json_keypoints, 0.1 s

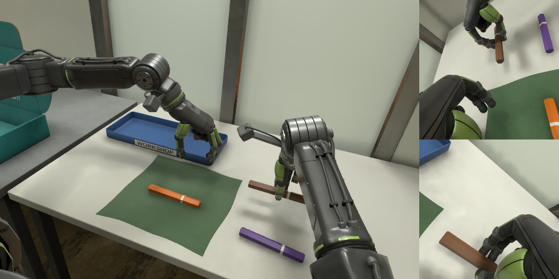R 588 -141 62, -4 -1 -100, 92 39 -4, 15, tips 15 30 124, 24 60 125, 6 60 125, -10 40 59, -21 40 54. L 512 57 92, 0 0 -100, -67 74 0, 47, tips 15 -16 124, 24 -77 125, 6 -78 125, -10 -40 66, -22 -40 59. Base. Camera 86 -354 499, 64 56 -52, 68 -73 6
{"right": {"points": [592.9, -140.1, 181.9, 572.0, -147.8, 62.7, 604.7, -134.1, 61.3], "thumb": [15.4, 29.7, 124.3], "index": [23.9, 60.2, 125.2], "middle": [6.3, 60.1, 124.9], "ring": [-9.7, 40.0, 59.3], "little": [-21.3, 39.7, 53.6]}, "left": {"points": [512.0, 57.7, 212.0, 489.4, 82.2, 91.9, 534.1, 32.7, 92.0], "thumb": [14.9, -15.8, 124.2], "index": [23.6, -77.4, 125.4], "middle": [6.5, -77.7, 125.1], "ring": [-9.9, -39.9, 66.0], "little": [-21.8, -39.5, 59.0]}, "base": [0.0, 0.0, 0.000]}

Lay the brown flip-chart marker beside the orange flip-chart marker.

{"right": {"points": [577.4, -131.9, 185.5, 542.1, -139.2, 70.5, 561.6, -133.3, 66.0], "thumb": [16.1, 43.3, 120.7], "index": [22.8, 53.5, 123.1], "middle": [5.8, 53.3, 122.0], "ring": [-9.7, 41.0, 57.2], "little": [-20.8, 39.5, 52.5]}, "left": {"points": [512.0, 57.9, 211.9, 489.4, 82.4, 91.9, 534.2, 32.9, 91.9], "thumb": [15.1, -15.3, 124.1], "index": [23.9, -78.2, 124.8], "middle": [6.5, -78.1, 125.0], "ring": [-10.1, -40.0, 65.4], "little": [-21.4, -39.5, 58.4]}, "base": [-0.1, 0.0, 0.000]}
